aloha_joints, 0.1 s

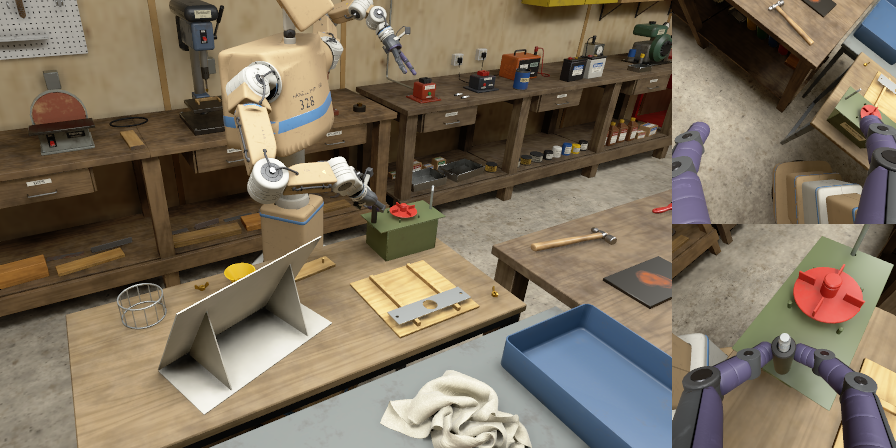R joints 38 44 -62 107 -47 -9 138, 343 -89 174, 14 72 -68, 98 -20 0, 13, tips 0 -16 145, 0 14 145. L joints 65 122 -31 140 -57 24 -131, 294 428 497, 65 -19 -73, -2 -97 24, 126, tips 0 75 146, 0 -74 147. Torso joints 732. Base. Camera 755 -1467 924, -32 81 -49, 93 37 1
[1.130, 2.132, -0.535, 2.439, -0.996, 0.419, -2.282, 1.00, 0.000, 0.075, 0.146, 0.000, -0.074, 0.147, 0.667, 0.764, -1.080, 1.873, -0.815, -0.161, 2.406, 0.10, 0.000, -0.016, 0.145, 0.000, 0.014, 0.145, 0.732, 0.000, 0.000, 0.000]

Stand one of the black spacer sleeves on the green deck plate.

[1.130, 2.131, -0.535, 2.438, -0.997, 0.418, -2.282, 1.00, 0.000, 0.075, 0.146, 0.000, -0.074, 0.147, 0.676, 0.776, -1.071, 1.897, -0.830, -0.160, 2.429, 0.15, 0.000, -0.020, 0.145, 0.000, 0.018, 0.145, 0.732, 0.000, 0.000, 0.000]
